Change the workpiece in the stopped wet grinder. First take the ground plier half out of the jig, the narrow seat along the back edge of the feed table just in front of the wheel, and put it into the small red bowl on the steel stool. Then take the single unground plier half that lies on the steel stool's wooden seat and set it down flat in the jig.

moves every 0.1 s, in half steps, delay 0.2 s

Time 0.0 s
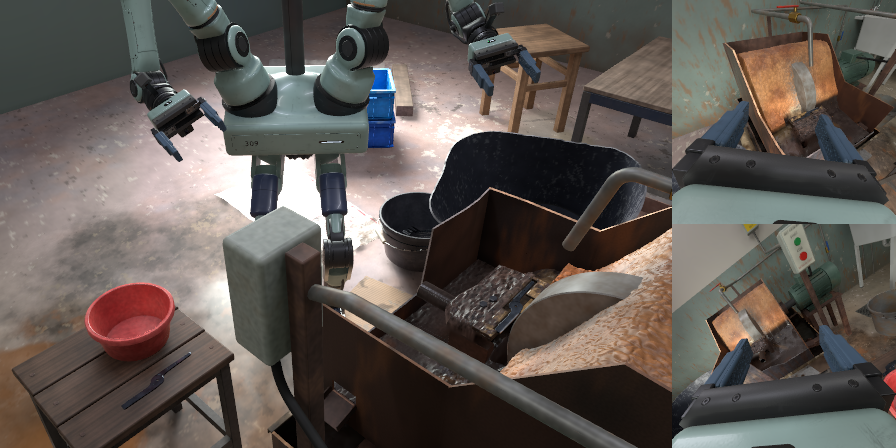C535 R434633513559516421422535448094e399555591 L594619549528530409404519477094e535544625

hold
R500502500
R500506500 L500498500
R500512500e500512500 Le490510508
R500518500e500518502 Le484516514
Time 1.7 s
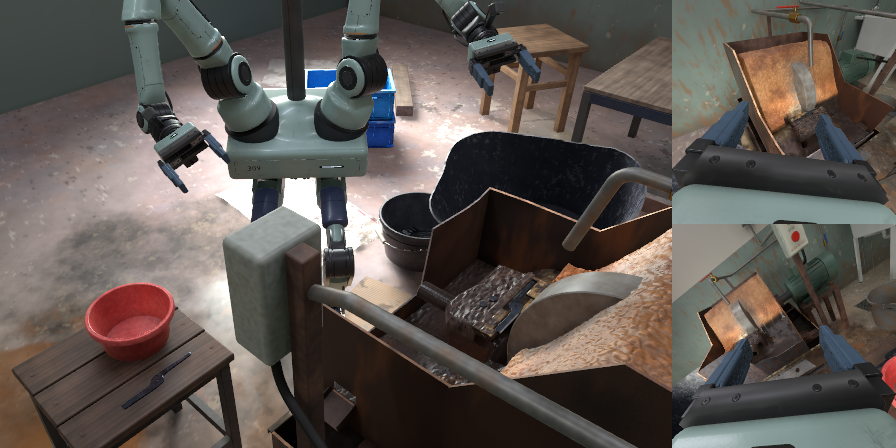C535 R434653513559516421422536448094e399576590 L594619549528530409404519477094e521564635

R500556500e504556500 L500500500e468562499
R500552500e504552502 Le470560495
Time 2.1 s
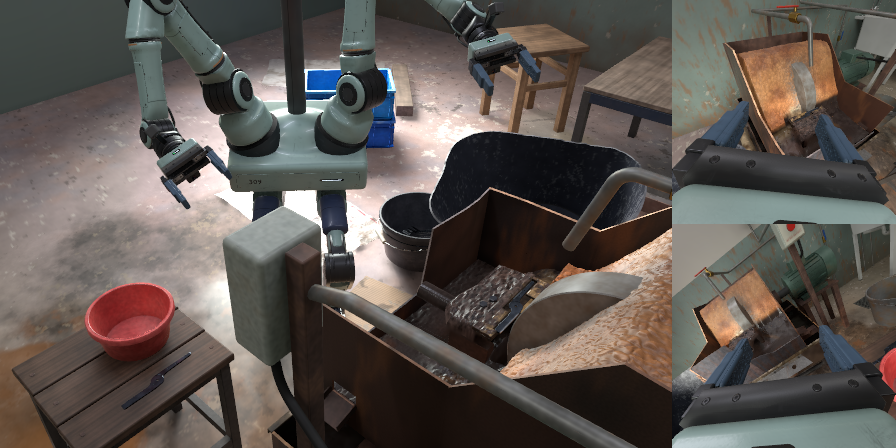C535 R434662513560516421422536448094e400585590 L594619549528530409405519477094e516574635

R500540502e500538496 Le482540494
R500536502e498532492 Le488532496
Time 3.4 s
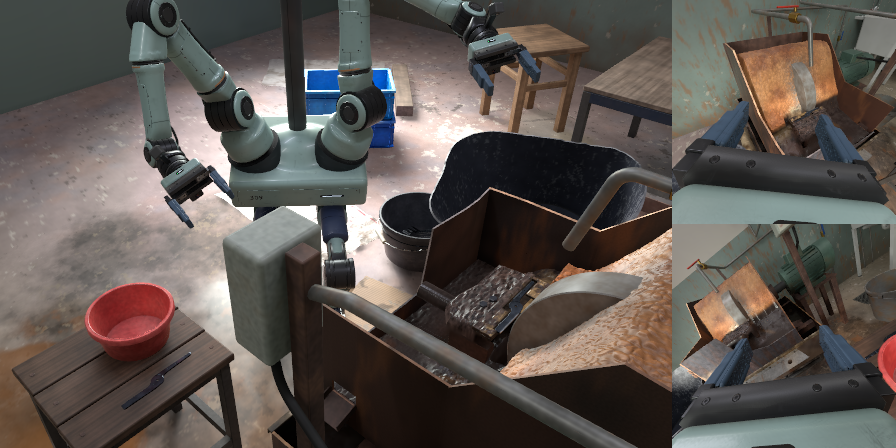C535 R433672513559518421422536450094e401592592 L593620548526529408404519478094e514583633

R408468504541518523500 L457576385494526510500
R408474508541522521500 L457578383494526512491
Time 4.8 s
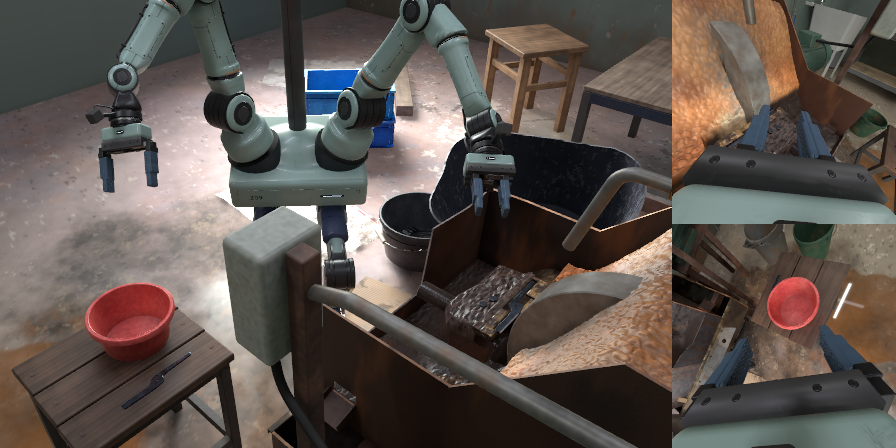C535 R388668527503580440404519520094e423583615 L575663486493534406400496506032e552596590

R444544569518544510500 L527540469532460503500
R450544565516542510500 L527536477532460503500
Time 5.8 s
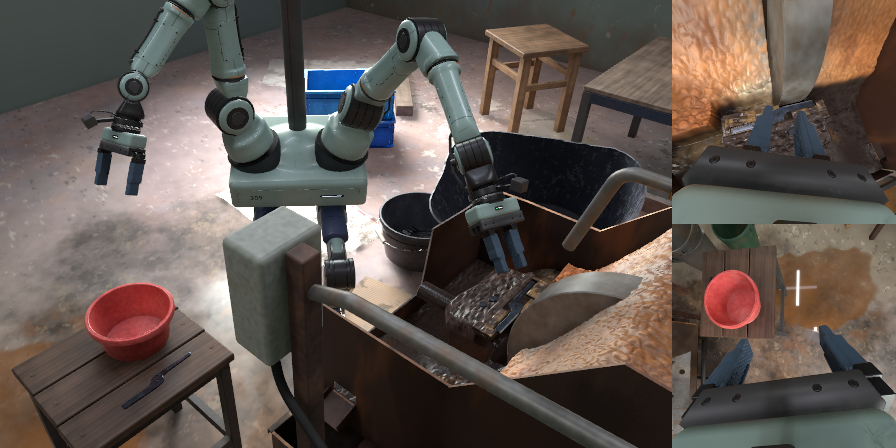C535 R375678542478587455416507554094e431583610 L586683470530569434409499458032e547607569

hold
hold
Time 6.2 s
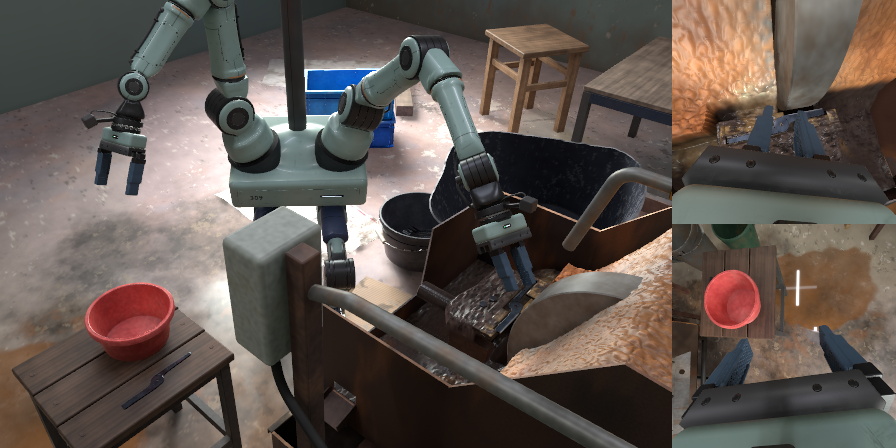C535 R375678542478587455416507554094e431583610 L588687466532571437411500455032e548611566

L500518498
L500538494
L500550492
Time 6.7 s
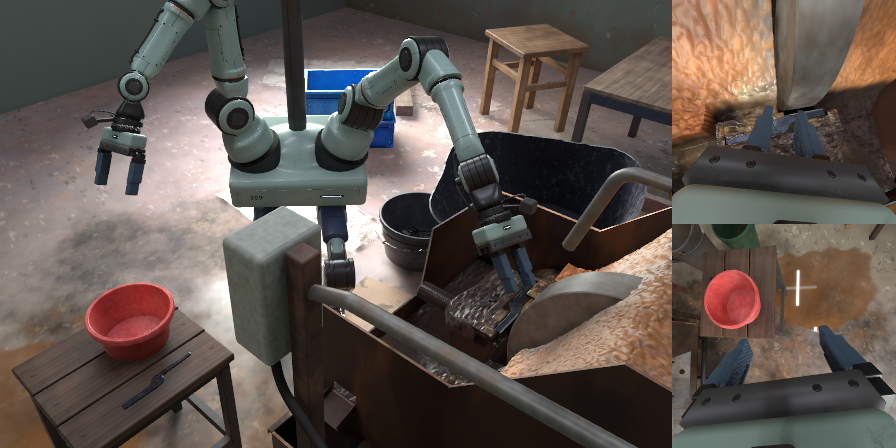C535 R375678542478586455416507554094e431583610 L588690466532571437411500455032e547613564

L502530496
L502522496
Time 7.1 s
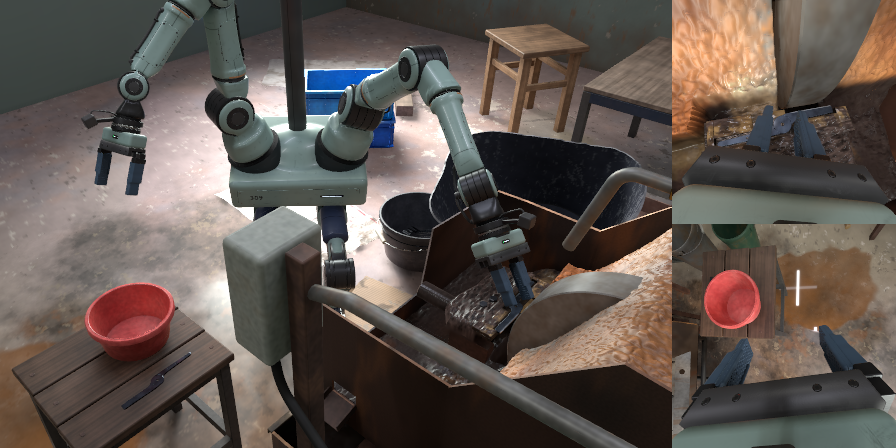C535 R375678542478587455416507554094e431583610 L588696465532571437411500455032e547615561

hold
hold
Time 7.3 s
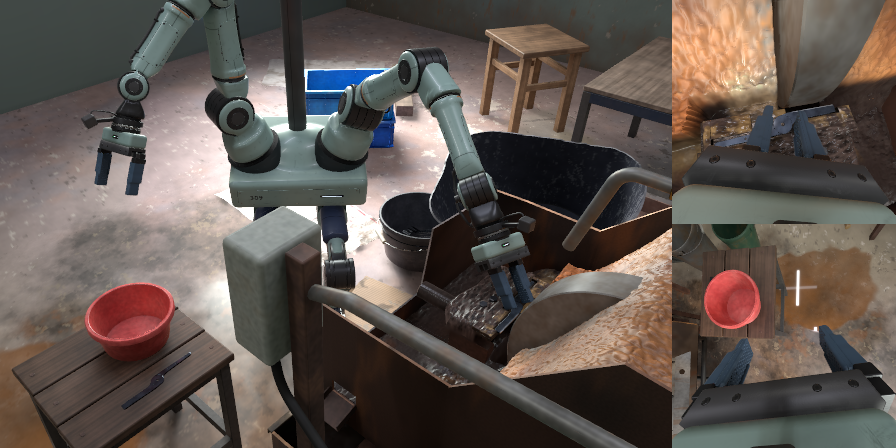C535 R375678542478587455416507554094e431583610 L589697465532571437411500455031e547616561

L500506500500500500469
hold
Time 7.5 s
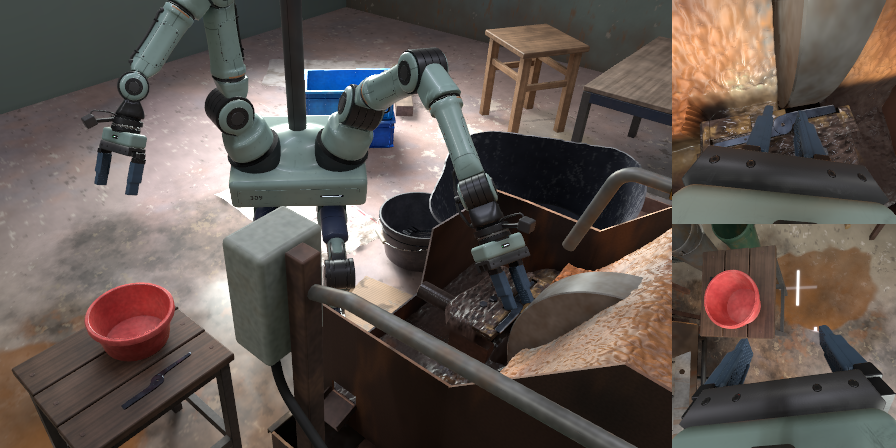C535 R375678542478586455416507554094e431583610 L589697465532571437411500455031e547616561

hold
L500506500
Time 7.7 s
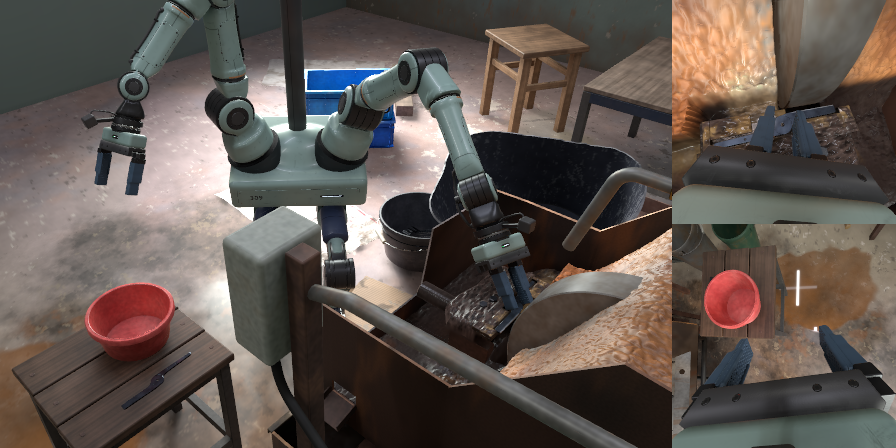C535 R375678542478587455416507554094e431583610 L589697465532571437411500455025e547616561

hold
hold
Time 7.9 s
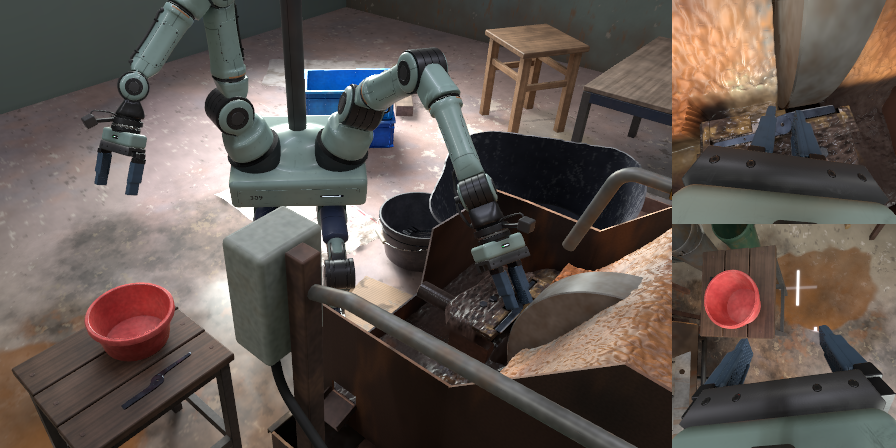C535 R375678542478586455416507554094e431583610 L589697465532570437411500455025e547616561

L500500500
L500494500
L500482502
L498470506
L494454514
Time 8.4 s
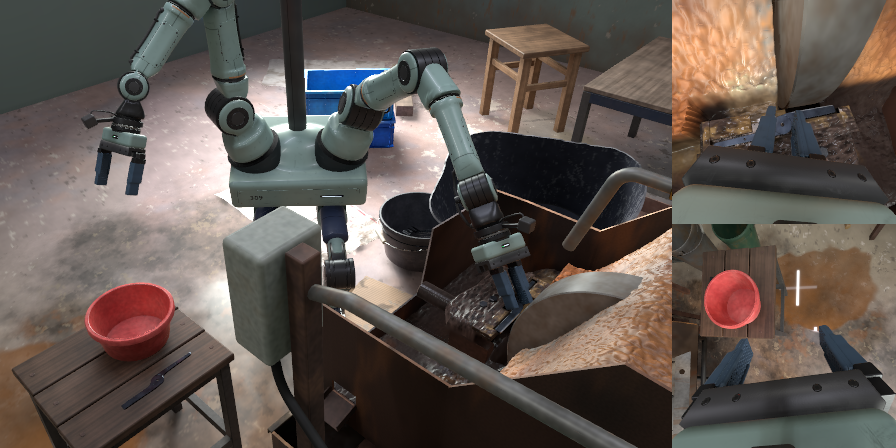C535 R375678542478587455416507554094e431583610 L589697465532571437411500455025e547616561

L487446526
L475428543
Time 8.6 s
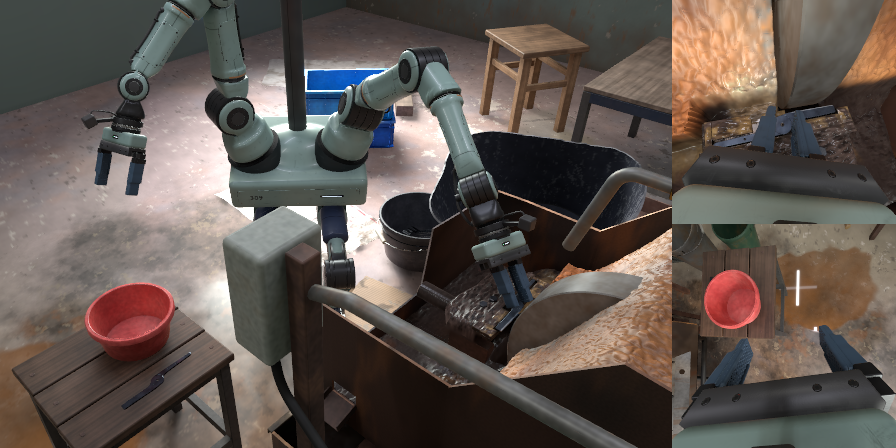C535 R375678542478587455416507554094e431583610 L589695465532571437411500455025e547614563

L462418561500502500500
L438416570500510498500
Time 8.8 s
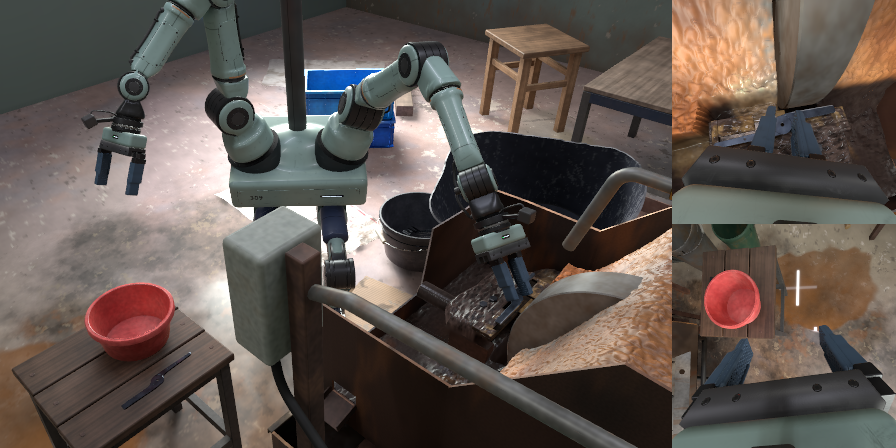C535 R375678542478587455416506554094e431583610 L588690467532571437411500455025e546610566

L414424568502518494500
L389440557502528490500
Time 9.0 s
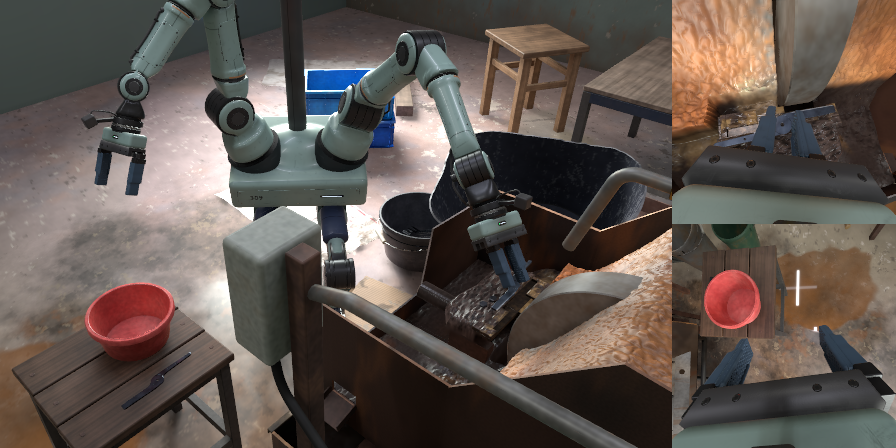C535 R375678542478587455416506554094e431583610 L585684472532570437411500455025e545603572

L371456547504534486500
L359470536502540484500
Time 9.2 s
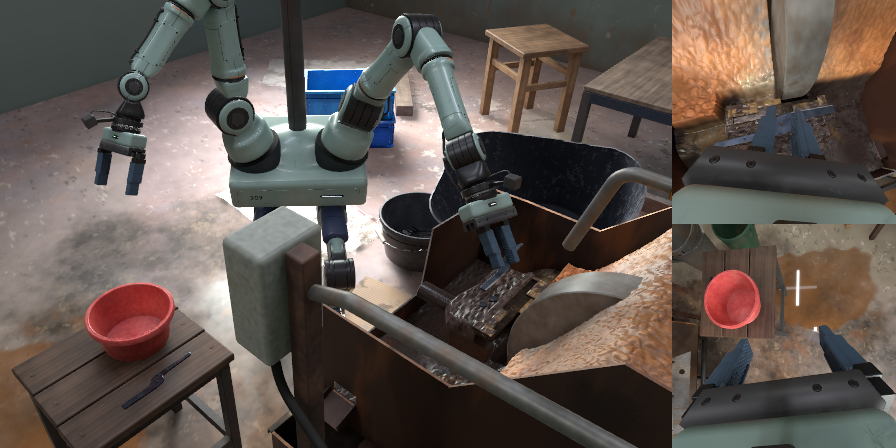C535 R375678542478587455416506554094e431583610 L578678477530570435408502460025e543598579

L353478530502542482500
L349484524502544482500
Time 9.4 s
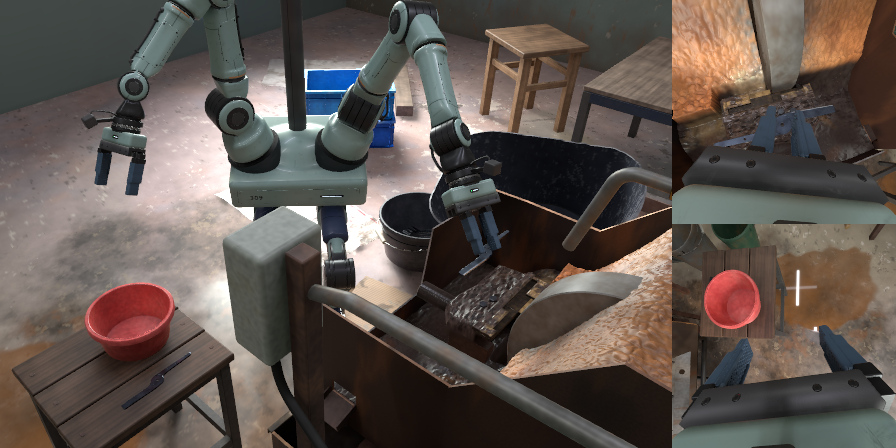C535 R375678542478587455416506554094e431583610 L568674481526570433405506469025e543594585

L347486522502546482500
L347490518502546484500
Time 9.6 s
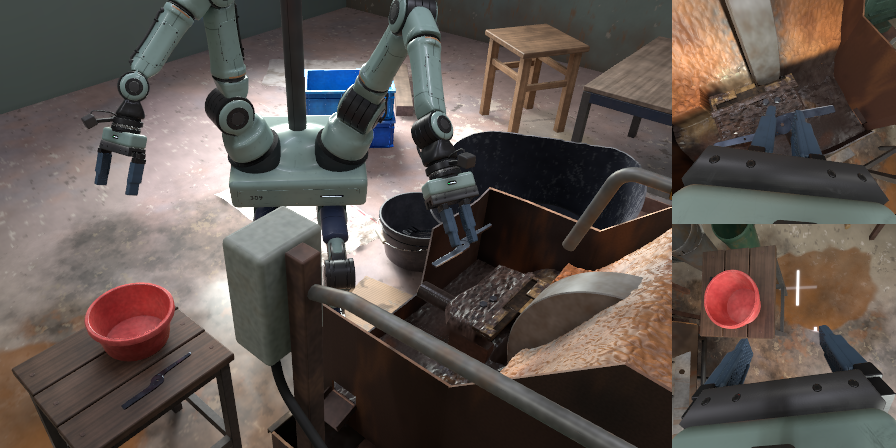C535 R375678542478587455416506554094e431583610 L556672483522569431403510480025e543593589

L348494516502544484500
L348500512502544484500
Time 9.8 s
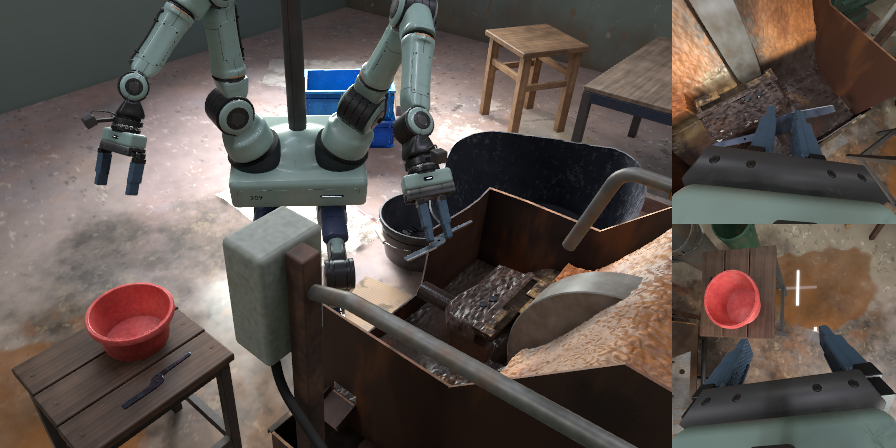C535 R375678542478587455416506554094e431583610 L544671485517569429402515492025e543592590

L348506508502542484500
L348510506502542484500
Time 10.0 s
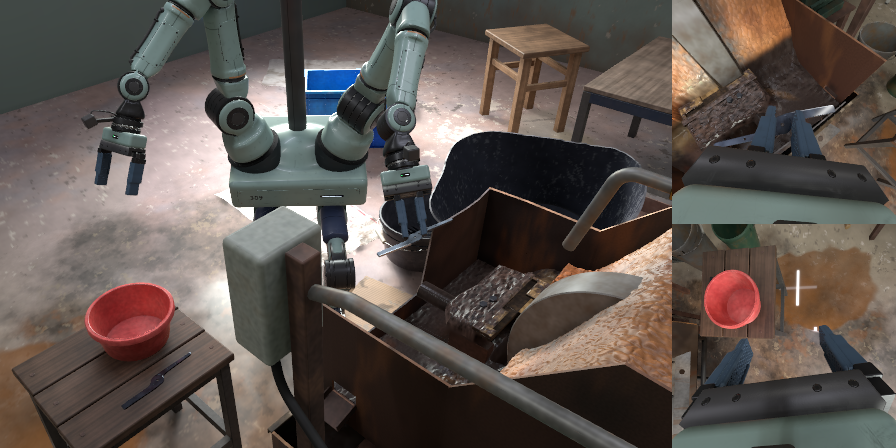C535 R375678542478587455416506554094e431583610 L533671486511568428402520504025e542592590

L348514504502540484500
L350516502502540484500
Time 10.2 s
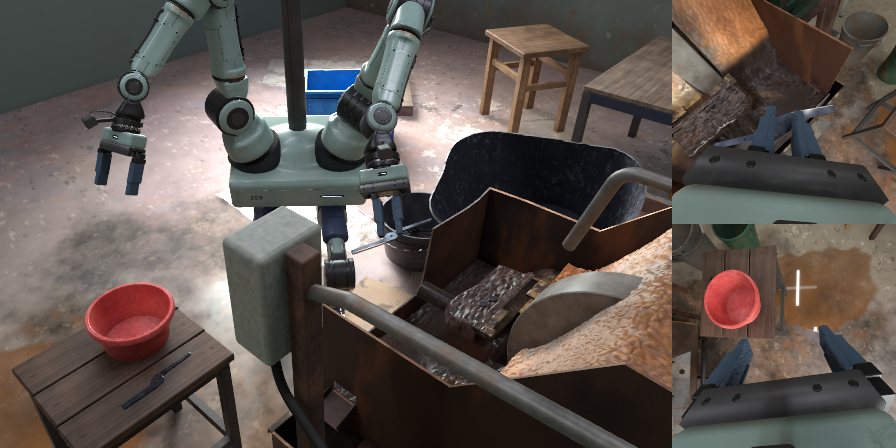C535 R375678542478587455416506554094e431583610 L521671487506568427404524515025e540592588

L350520500502538484500
L350522498502538486500
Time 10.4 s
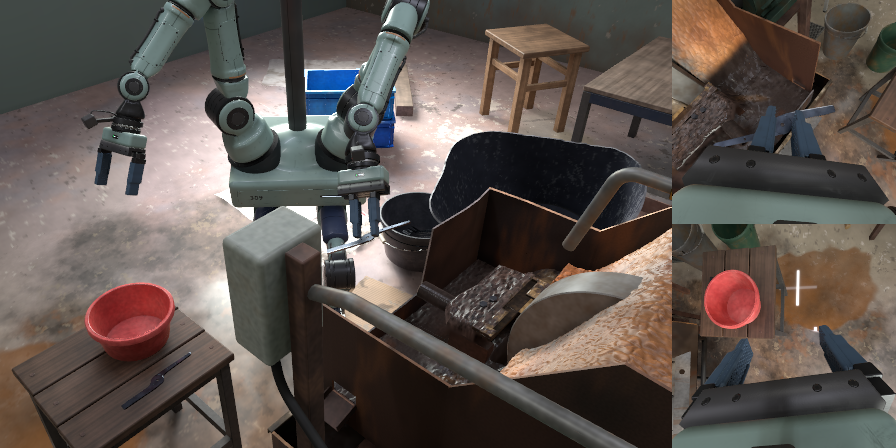C535 R375678542478587455416506554094e431583610 L509672487501569427408528526025e536592585

L350524496502536486500
L352524496502536486500
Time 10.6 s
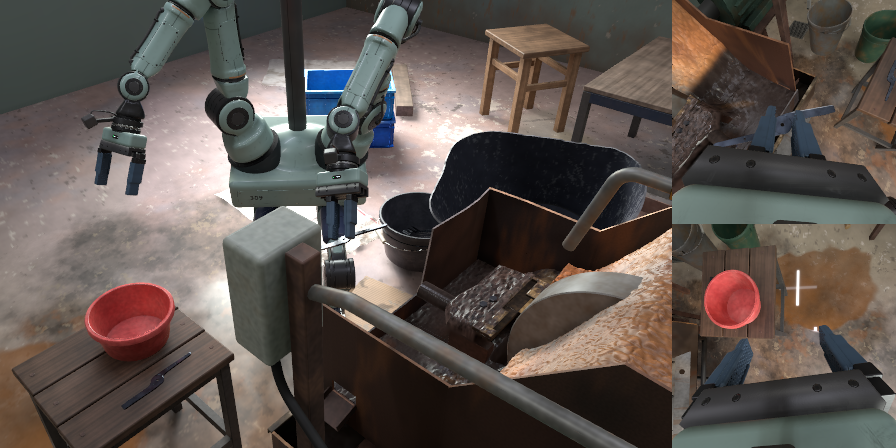C535 R375678542478587455416506554094e431583610 L497674487496570428412532536025e531593582

L352526494502536486500
L352528494502536486500
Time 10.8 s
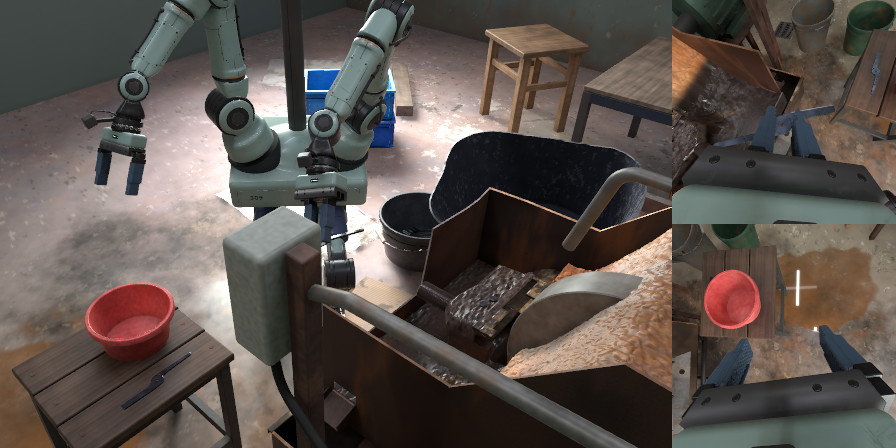C535 R375678542478587455416506554094e431583610 L485676486492570429418535545025e525594578

L352530494502536488500
L352530494502534488500
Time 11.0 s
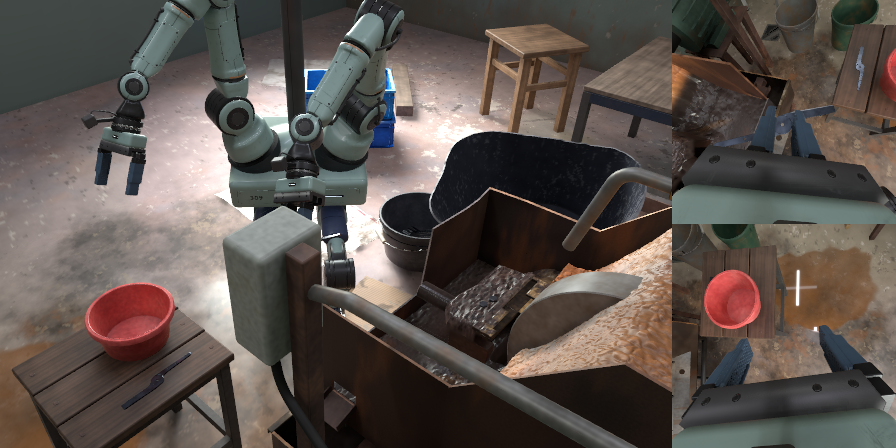C535 R375678542478586455416506554094e431583610 L473678486488571431424538553025e519596574

L352530492500534488500
L354532492500534488500
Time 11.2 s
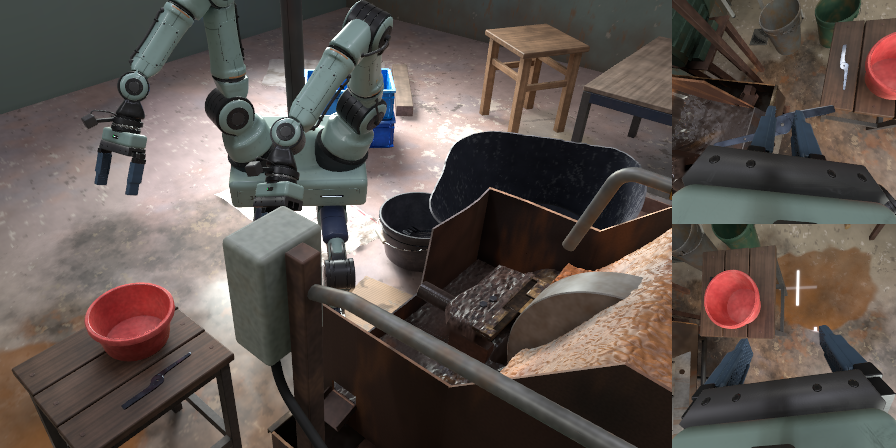C535 R375678542478587455416506554094e431583610 L462680486484572433431540560025e513599571

L354534490500534488500
L356534490502534488500
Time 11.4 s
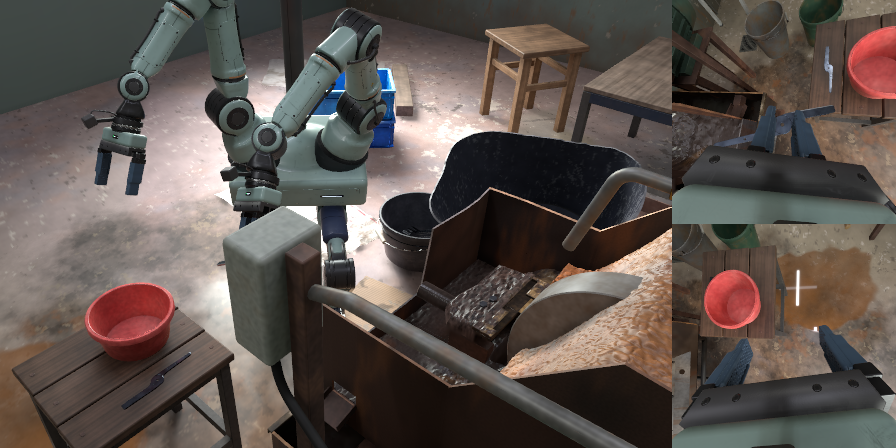C535 R375678542478586455416506554094e431583610 L450683485480573435438542566025e506602567

L356534490502534486500
L356534490502534488500
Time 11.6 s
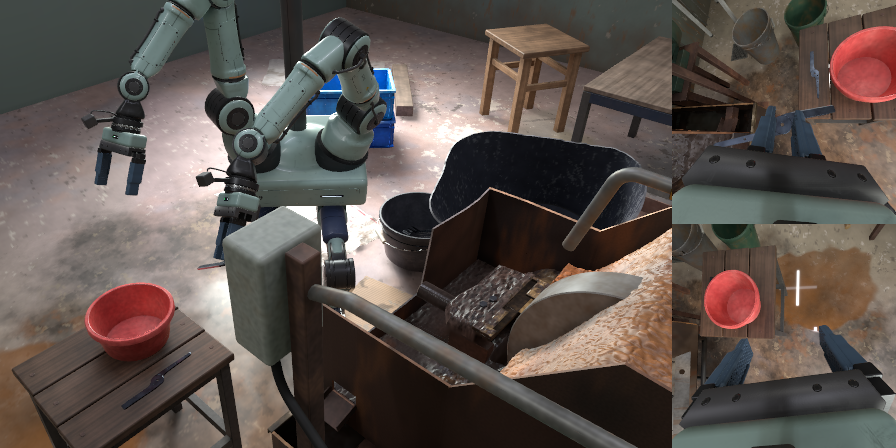C535 R375678542478586455416506554094e431583610 L439685484477574437446544572025e500607563

L356536490500534488500
L356536488500534488500
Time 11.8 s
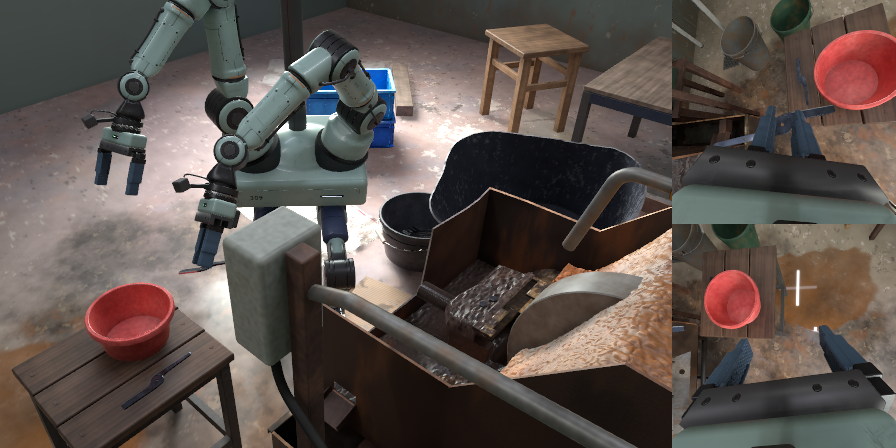C535 R375678542478586455416506554094e431583610 L427688483474576440455545577025e494614560

L358536488500532488500
L370534489500530488500
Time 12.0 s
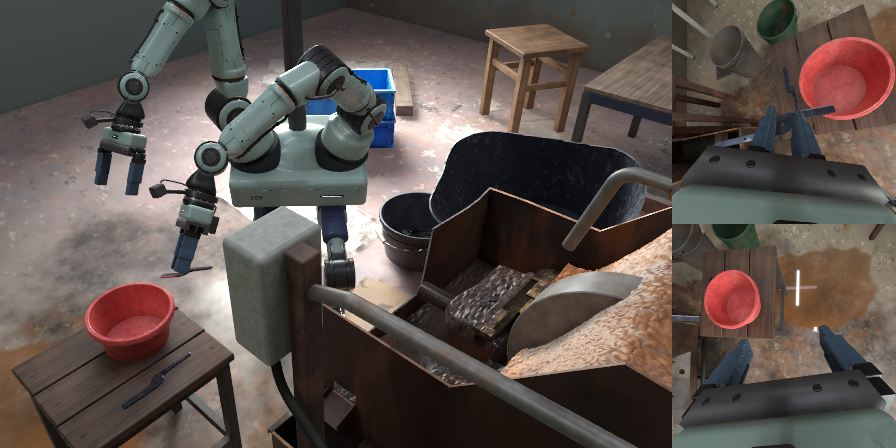C535 R375678542478586455416506554094e431583610 L416691483471577443463546581025e488622556

L388530491500526490500
L426520494
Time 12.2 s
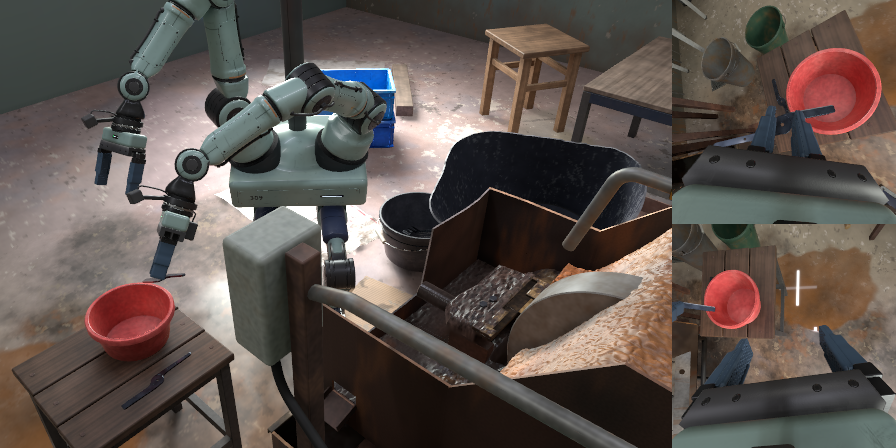C535 R375678542478586455416506554094e431583610 L404694482469578446472547584025e480632555

L460510497
L488502498
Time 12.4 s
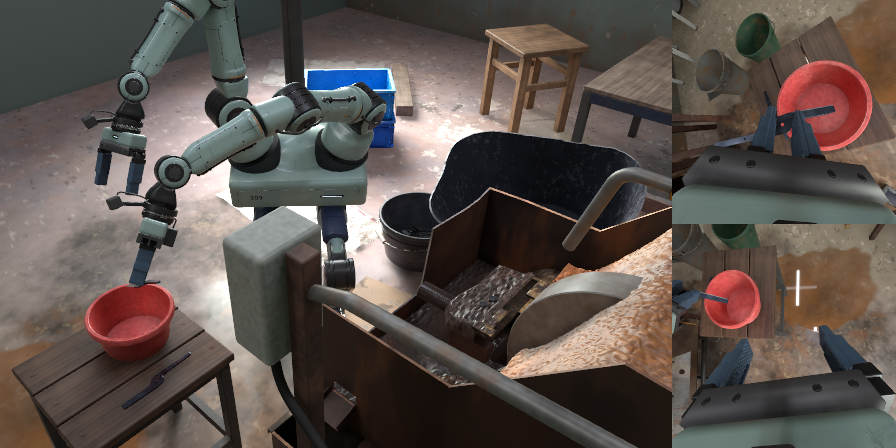C535 R375678542478587455416506554094e431583610 L395696481468580449480547586025e473641555

hold
hold
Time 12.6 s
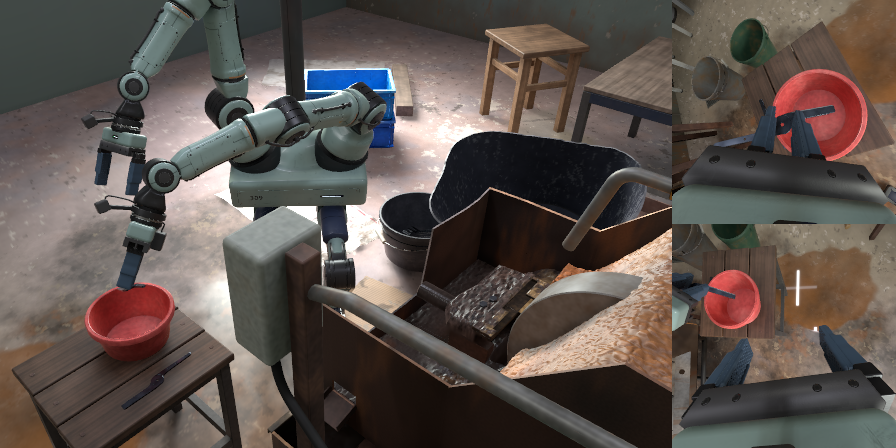C535 R375678542478587455416506554094e431583610 L393697481467580449482548586025e471643556

hold
L492532508508500506500
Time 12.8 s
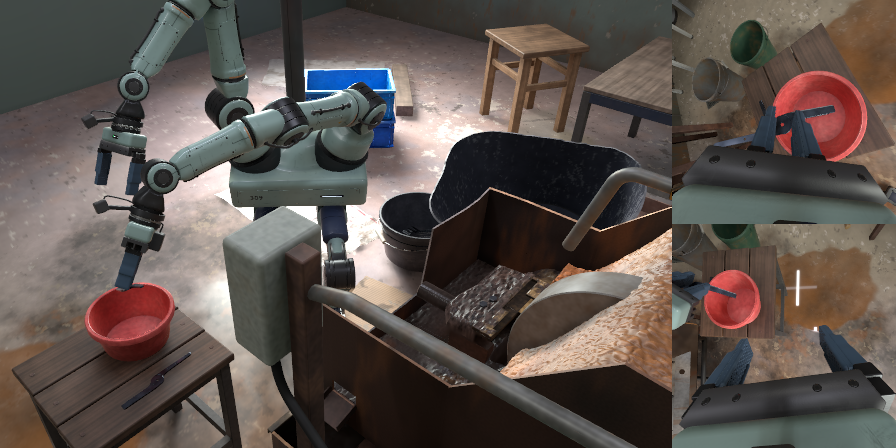C535 R375678542478587455416507554094e431583610 L392697481467579449482548586025e471643556

L482566516514498512500
L480602517516498512500
L484614514512498510500
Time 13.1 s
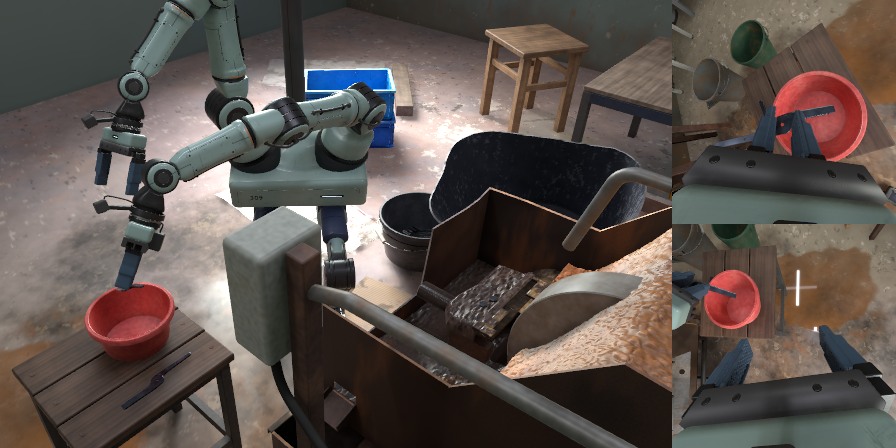C535 R375678542478586455416507554094e431583610 L392699481466580450482546587025e471645555

L492606508
L496590504
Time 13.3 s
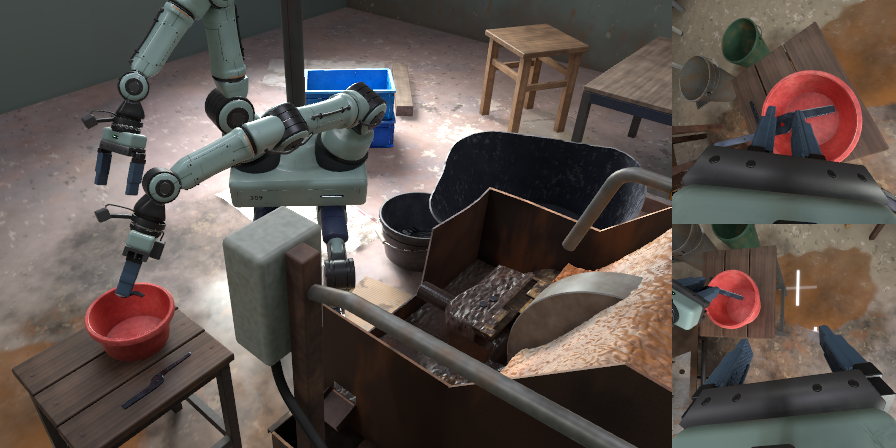C535 R375678542478587455416507554094e431583610 L390707483463581454479541589025e471650555

L498568502
L500550500
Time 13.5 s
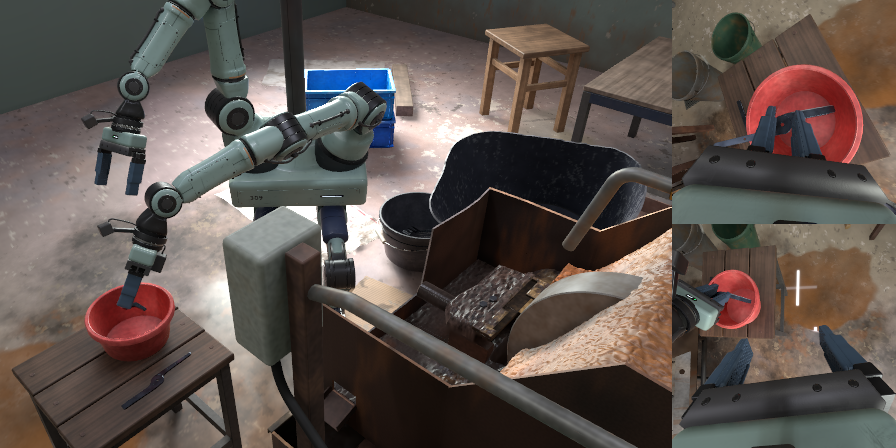C535 R375678542478587455416507554094e431583610 L390716483462581455478539589025e470655554

L502538500
L500528500
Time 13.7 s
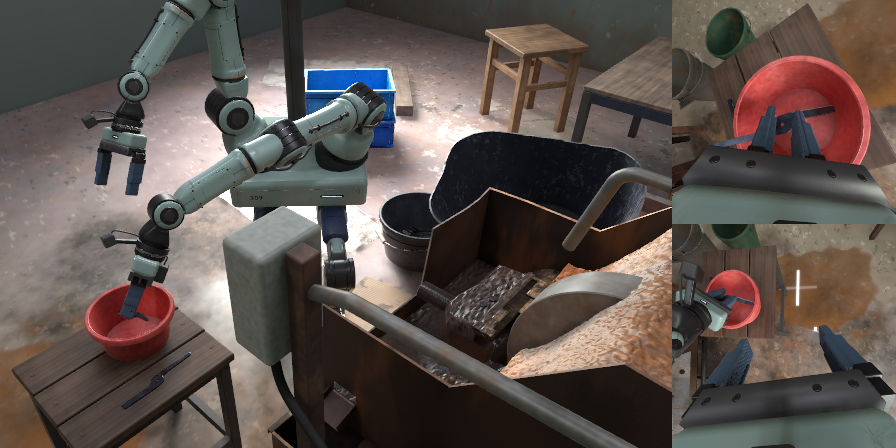C535 R375678542478587455416507554094e431583610 L389721484462581455478539589025e469657554

L500518500
L500508500500500500511
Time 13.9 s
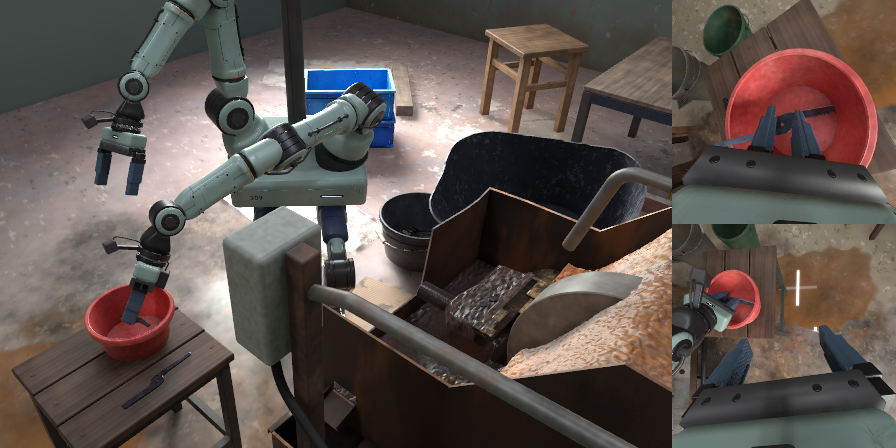C535 R375678542478587455416507554094e431583610 L389724484462581455478539589025e469659554

hold
L500502500
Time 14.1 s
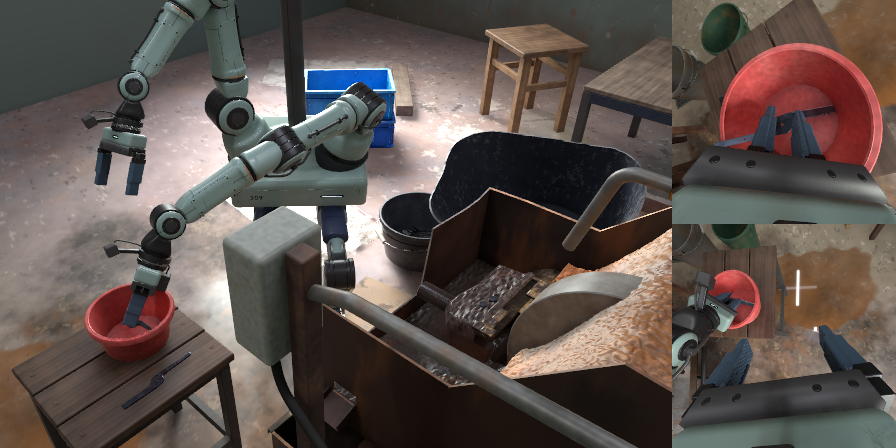C535 R375678542478587455416507554094e431583610 L389726484462581455478539589027e469660554

hold
hold
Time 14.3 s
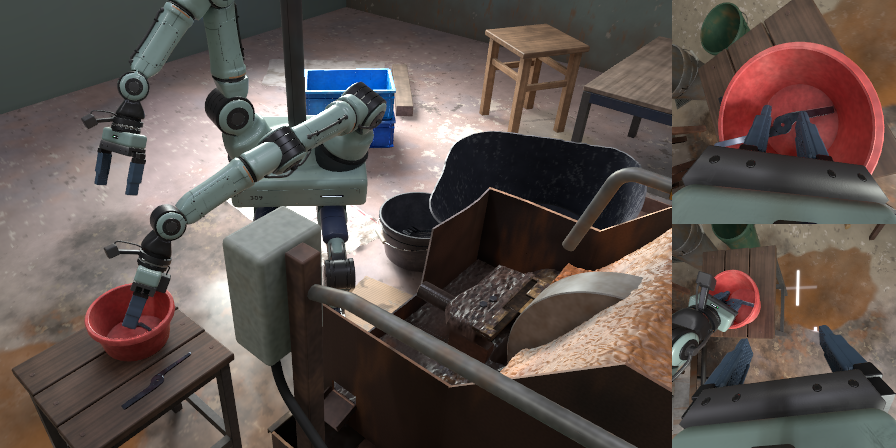C535 R375678542478587455416507554094e431583610 L389726484462581455478539589036e469660554

hold
hold
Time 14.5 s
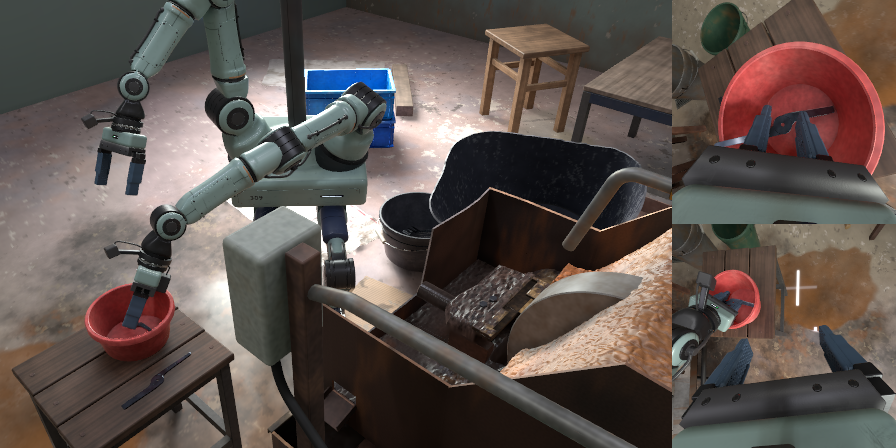C535 R375678542478587455416507554094e431583610 L389726484462581455478539589036e469660555

L502480502e502476500
L502458504
L506422506
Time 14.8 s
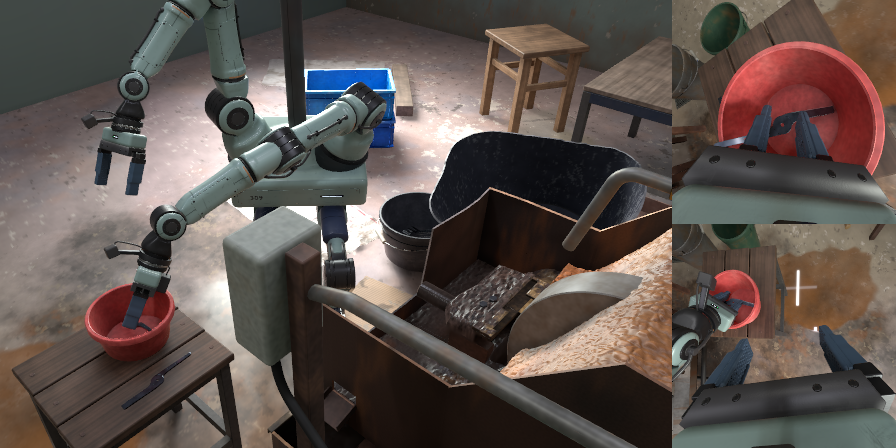C535 R375678542478587455416507554094e431583610 L389726484462581455478539589036e469660555

R500500500 L512402508500500502500
L532392509502498506500
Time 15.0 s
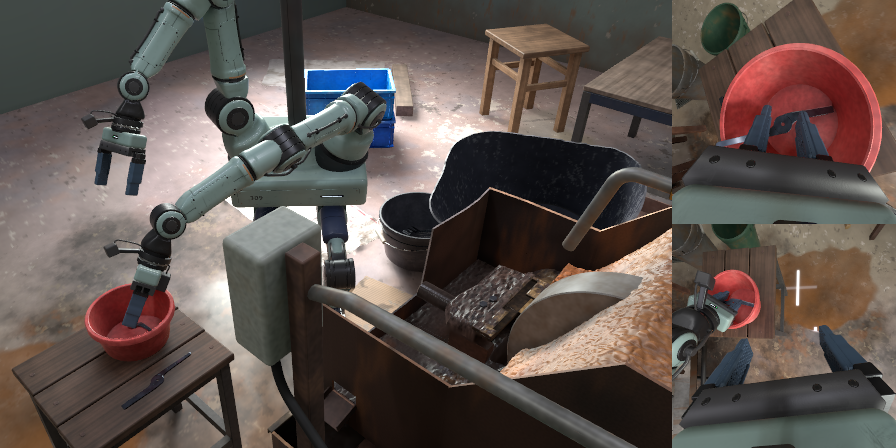C535 R375678542478587455416507554094e431583610 L390723484462581455478540589036e470655554

L556404505504496512497
L590446496505494520500
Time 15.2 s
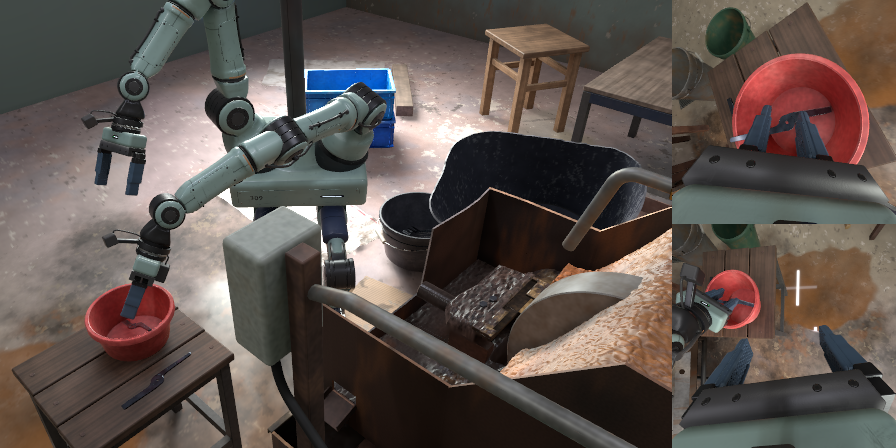C535 R375678542478587455416507554094e431583610 L390715484462581455478540589036e473648554

L614492489509492526500e619418471
L627534481511488532500
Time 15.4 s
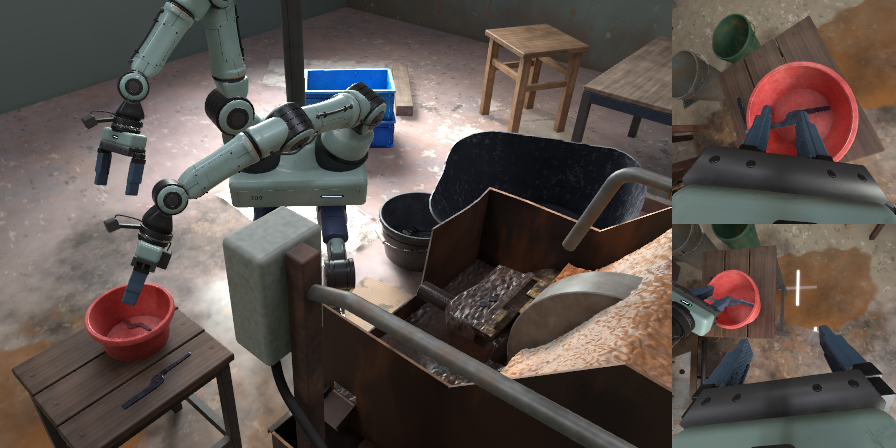C535 R375678542478587455416507554094e431583610 L395707485460580455476538589033e480639552

L625552477513484538500
L605556473511478540500
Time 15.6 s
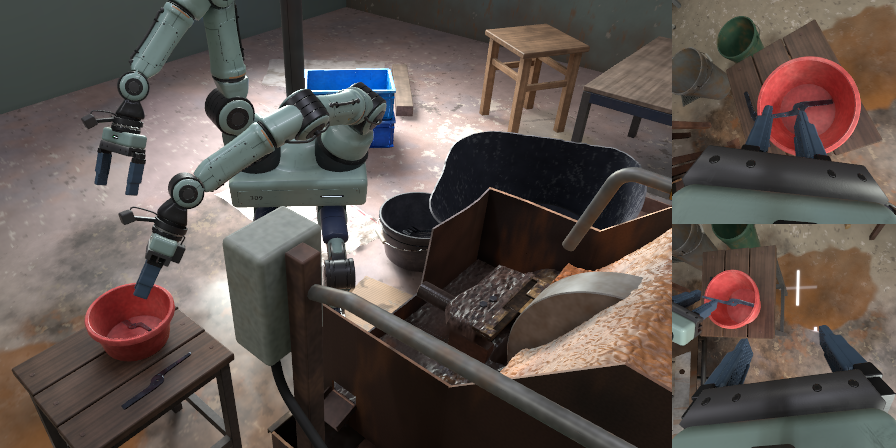C535 R375678542478587455416507554094e431583610 L404706484455577456471534589033e490633550

L581552472511472540500
L547542473511466538500
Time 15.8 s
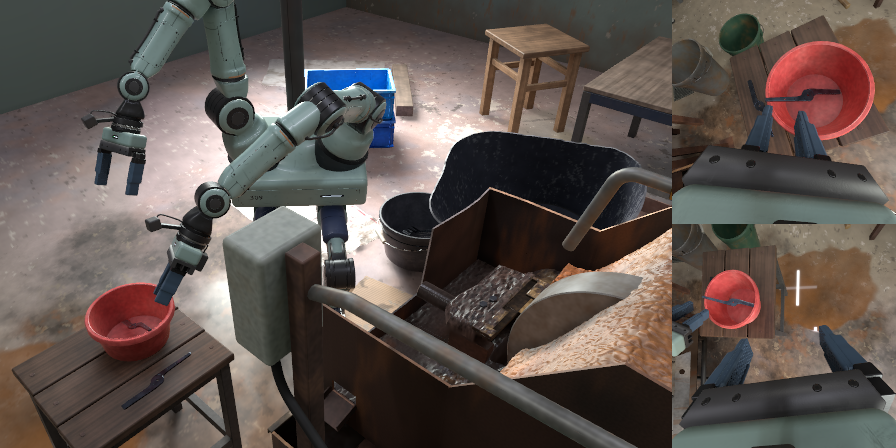C535 R375678542478587455416507554094e431582610 L414711482449574456464528589033e497631548

L521532473511462534500
L501528470509460532500
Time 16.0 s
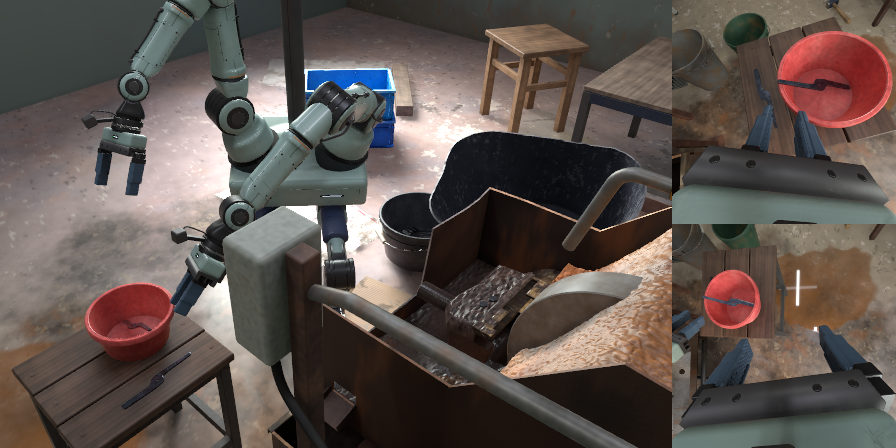C535 R375678542478587455416507554094e431582610 L420715480445569454454521586033e496630548

L491528466507460530500
L485542466505466526500
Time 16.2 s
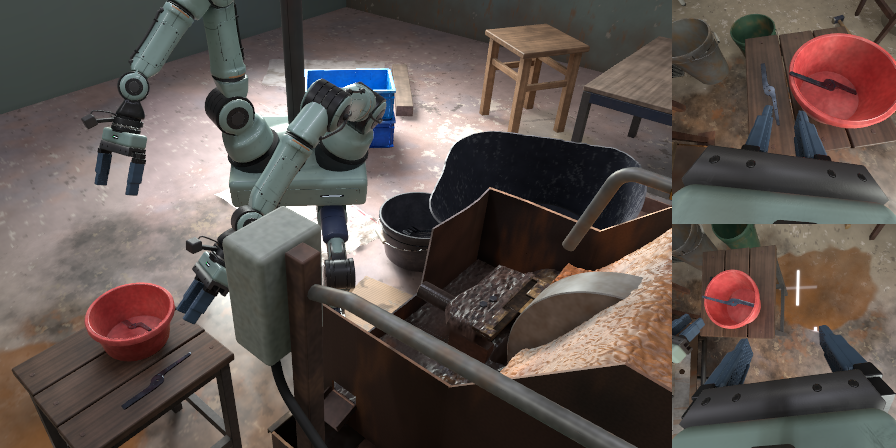C535 R375678542478587455416507554094e431582610 L422718478443566450444513582033e491631550

L483554470505472520500
L487546480
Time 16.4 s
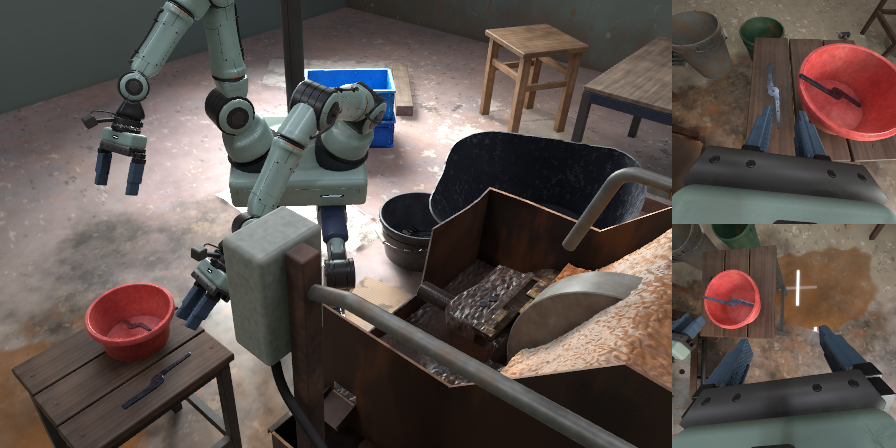C535 R375678542478587455416507554094e431582610 L421720475444562446434506575033e485633552

L492528490502492506500
hold
